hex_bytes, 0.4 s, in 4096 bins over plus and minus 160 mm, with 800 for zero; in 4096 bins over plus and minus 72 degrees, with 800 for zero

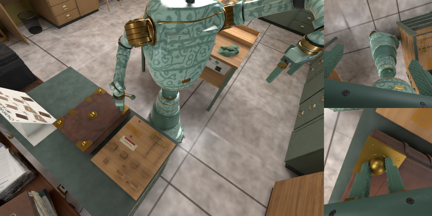R -192 911 584, 0 100 0, 7 0 -100, 25. L 503 409 443, 0 100 -1, -91 0 -42, 110. Base. Camera 1008, 7 84 54, 100 -8 0

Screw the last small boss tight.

7FE7FC80080E806D8FFF9800800800800800800000800800800
